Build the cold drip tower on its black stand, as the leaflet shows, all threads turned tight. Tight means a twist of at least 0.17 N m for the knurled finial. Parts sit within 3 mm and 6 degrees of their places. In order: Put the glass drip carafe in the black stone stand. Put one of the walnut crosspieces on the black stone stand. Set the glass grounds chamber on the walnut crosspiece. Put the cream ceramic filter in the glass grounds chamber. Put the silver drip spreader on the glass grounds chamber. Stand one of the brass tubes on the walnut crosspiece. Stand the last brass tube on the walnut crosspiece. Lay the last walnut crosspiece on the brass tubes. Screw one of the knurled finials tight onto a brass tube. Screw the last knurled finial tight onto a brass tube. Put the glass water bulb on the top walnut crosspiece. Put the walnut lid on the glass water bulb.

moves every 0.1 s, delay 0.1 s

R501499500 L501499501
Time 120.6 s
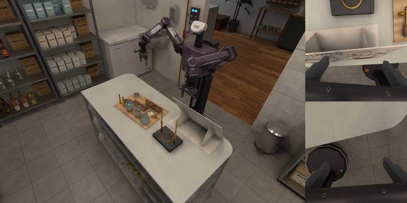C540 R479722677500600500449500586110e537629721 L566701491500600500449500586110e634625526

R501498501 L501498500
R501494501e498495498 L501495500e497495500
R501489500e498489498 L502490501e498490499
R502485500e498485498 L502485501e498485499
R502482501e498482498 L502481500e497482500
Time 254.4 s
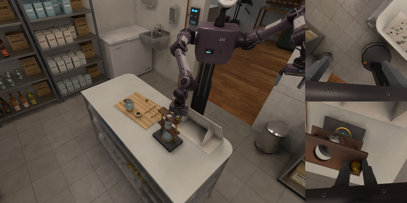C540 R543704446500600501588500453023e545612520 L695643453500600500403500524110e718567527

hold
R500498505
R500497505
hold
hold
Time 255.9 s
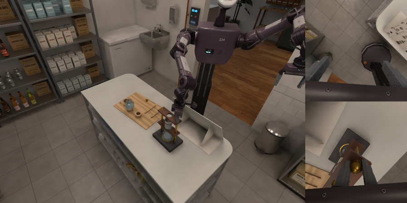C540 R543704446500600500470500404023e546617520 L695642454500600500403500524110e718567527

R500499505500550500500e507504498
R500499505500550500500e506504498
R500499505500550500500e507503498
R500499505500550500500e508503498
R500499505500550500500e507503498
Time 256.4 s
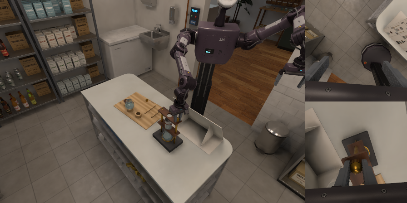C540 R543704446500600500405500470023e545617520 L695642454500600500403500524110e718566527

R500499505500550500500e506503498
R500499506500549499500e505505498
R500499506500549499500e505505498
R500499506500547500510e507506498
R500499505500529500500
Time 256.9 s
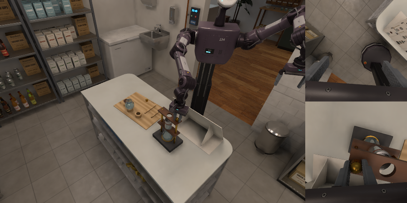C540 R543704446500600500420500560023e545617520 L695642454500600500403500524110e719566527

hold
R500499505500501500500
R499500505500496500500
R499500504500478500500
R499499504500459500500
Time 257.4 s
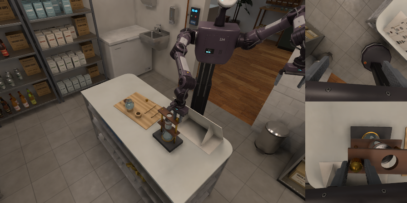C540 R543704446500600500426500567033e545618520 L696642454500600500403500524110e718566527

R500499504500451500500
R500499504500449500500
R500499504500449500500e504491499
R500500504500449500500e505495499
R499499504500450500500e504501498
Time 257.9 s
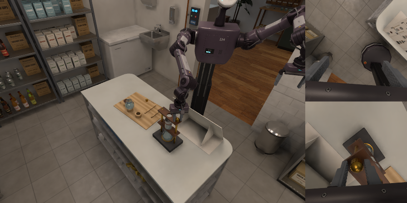C540 R543704446500600500401500489033e544613520 L695642454500600500403500524110e718566527

R500499504500450500500e505502499
R499499503500450500500e506503498
R499500503500449500500
R500500503500449500500e506505497
R500499503500450500500
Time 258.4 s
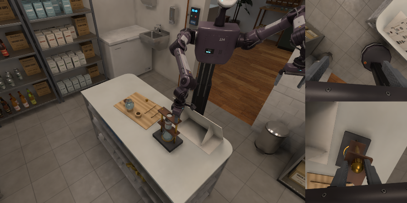C540 R543704447500600500463500407033e544612520 L695642454500600500403500524110e718566527

R499500504500450500500e505505498
R499499503500449500500e507507498
R499500504500449500500
R499499503500449500500e506503498
R499498503500450500500e507508498
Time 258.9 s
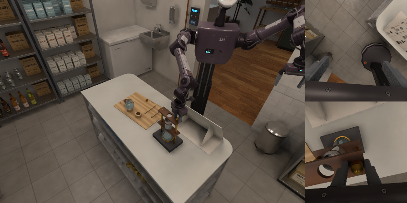C540 R543704447500600500548500412033e544612520 L695643454500600500403500524110e718567527

R500500503500449500500
R499500503500449500500e506504498
R500499503500449499500e505506497
R500500504500450499500e504507498
R499499503500450500500e505502497
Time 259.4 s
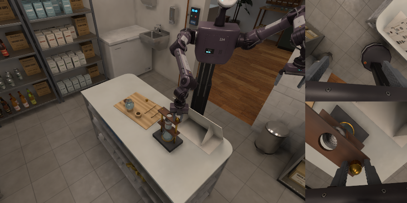C540 R543704446500600500600500501033e545612520 L695642454500600500403500524110e718566527

R499500503500449500500e506501497
R500499503500449500500e507503498
R499499504500449500500e505506498
R499499503500449500500e505505497
R499500503500450500500
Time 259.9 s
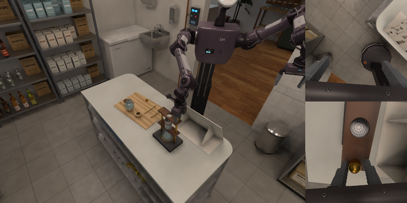C540 R543704446500600500562500578033e544612520 L695642454500600500403500524110e718566527

R500500503500453500500
R499499504500471500500
hold
R499500503500499499500
R499500503500500499479
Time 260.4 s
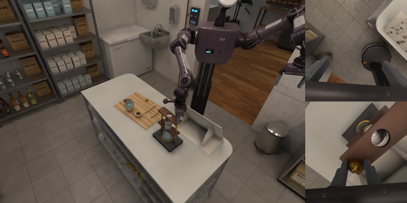C540 R543704447500600500502500600033e544609520 L695642454500600500403500524110e719566527

hold
hold
hold
hold
hold
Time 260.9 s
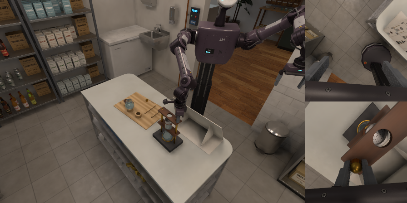C540 R543704446501600500502500600023e544609520 L696643454500600500403500524110e719566527

hold
hold
R499499505500522501500
R499499505500543500500
R499499505500550500500
R499499505500551500500
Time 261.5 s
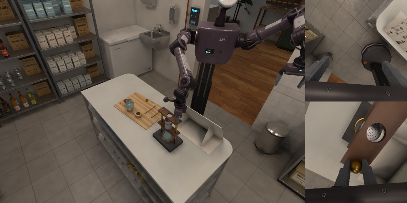C540 R543704446500600500524500597023e544611520 L695642454500600500403500524110e719566527

R499499505500551500500
R499499505500551500500
R499499505500551500500
R499499505500551500500e510510496
R500499505500551500500e509506497
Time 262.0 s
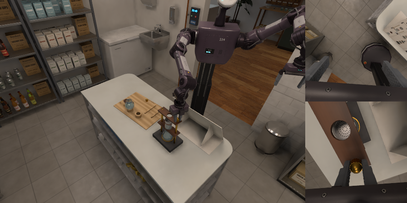C540 R543704446500600500597500526023e545617520 L695642454500600500403500524110e719566527

R500499505500550500500e508504497
R500499505500550500500e508503497
R500499505500550500500e508503498
R500499505500550500500e508504498
R500499505500550500500e507503498
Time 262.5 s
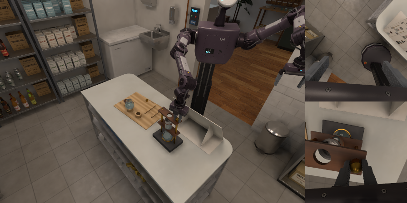C540 R543704446500600500576500435023e546617519 L695642454500600500403500524110e719566527

R500499505500550500500e507503497
R500499505500550500500e507503498
R500499505500550500500e507504497
R500499505500550500500e506502498
R500499505500550500500e506503497
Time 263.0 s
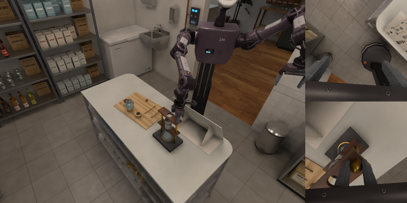C540 R543704446500600500490500401023e546617519 L695642454500600500403500524110e718567527

R500499505500550500500e507505498
R500499505500550500500e506504497
R500499505500550500500e506503498
R500499504500550500500e506502498
R500499504500550500500e507503498
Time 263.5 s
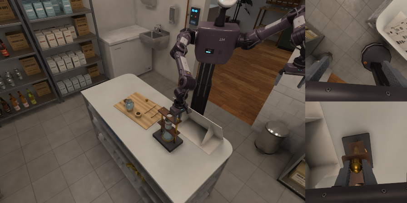C540 R543704446500600500412500452023e546617519 L695642454500600500403500524110e719566527

R500499504500550500500e507503498
R500499504500550500500e507503498
R500499504500550500500e507504498
R499499504500547500510e508507498
R499499504500529500500e508507498
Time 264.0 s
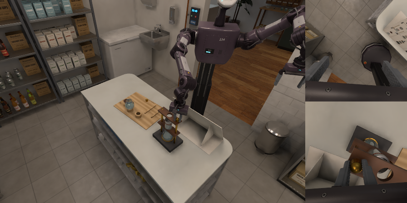C540 R543704446501600500411500545023e546617519 L695642454500600500403500524110e718566527

Re507504498
hold
R500500505500500500500
R500500505
R500499505500496500500
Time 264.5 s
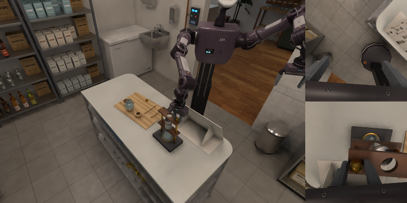C540 R543704446500600500425500566033e546618519 L695642454500600500403500524110e718567527

R500499505500478500500
R500499504500459500500
R499499504500451500500
R499499504500449500500
R499500504500449500500
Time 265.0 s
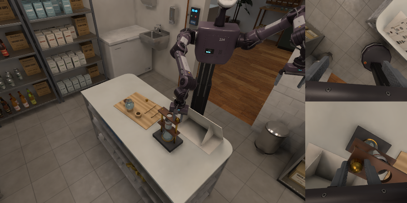C540 R543704446500600500402500519033e545616520 L695642454500600500403500524110e718567527

R499500504500450500500
R500500504500450500500e505500498
R500499503500449500500e505504497
R499499503500449500500e505505497
R499499503500450499500
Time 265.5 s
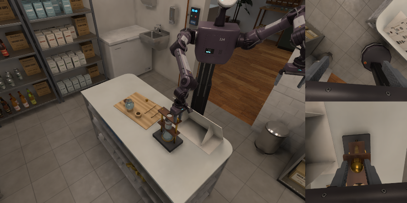C540 R543704446500600501430500429033e545613520 L695642454500600500403500524110e718567527

R499499503500450499500e504502497
R500499503500449500500e506506497
R500500503500449500500e506507497
R499500503500450500500e505505497
R499499503500450500500e505503497
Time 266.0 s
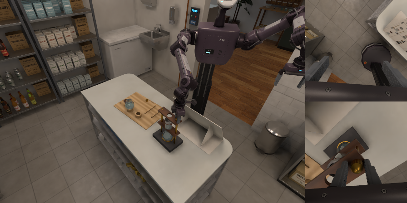C540 R543704446500600501520501402033e545613520 L695643454500600500403500524110e718567527

R499499504500449500500e504503497
R500500504500449500500e504504497
R499500503500449499500e505506497
R499500503500449499500e506505498
R499499503499450500500e503504499
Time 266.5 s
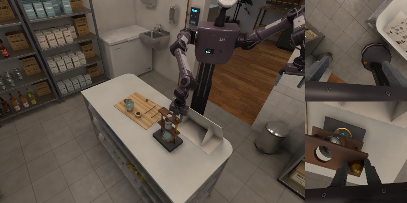C540 R543704447500600501592500462033e545613520 L695643454500600500403500524110e718567527

R500499503499450500500e503504499
R499500503500449500500e507506498
R499499503500449500500
R500498503500449500500e504502497
R499499504500449500500e506506499
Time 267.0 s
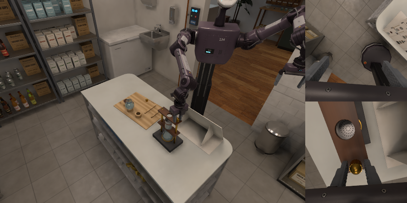C540 R543704446500600500583500556033e545612520 L695642454500600500403500524110e718567527

R499501504500449500500e505505499
R499499503500450500500
R500499503500453500500
R500499503500471500500
R499499503500491500500
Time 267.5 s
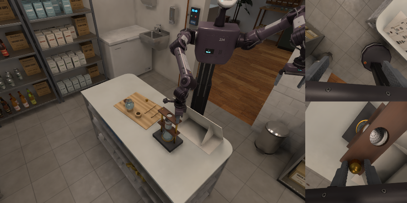C540 R543704446500600500502500600033e544610520 L695642454500600500403500524110e718567527

hold
R499500503500500500479
hold
hold
hold
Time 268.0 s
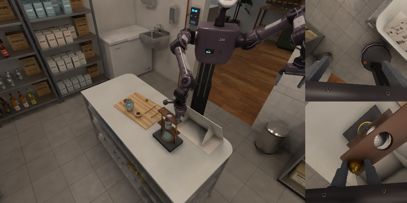C540 R543704446500600500493500600033e544609520 L695642454500600500403500524110e718567527

hold
hold
hold
hold
R499499505500522499500
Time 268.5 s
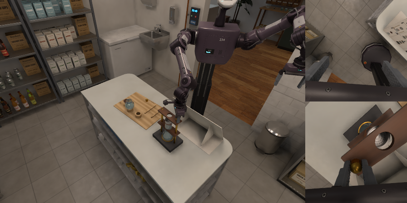C540 R543704446500600500493500600023e544609520 L695642454500600500403500524110e718567527

R499499504500544499500
R499499504500551500500
R499499504500551500500
R499499505500551500500
R499499505500551500500
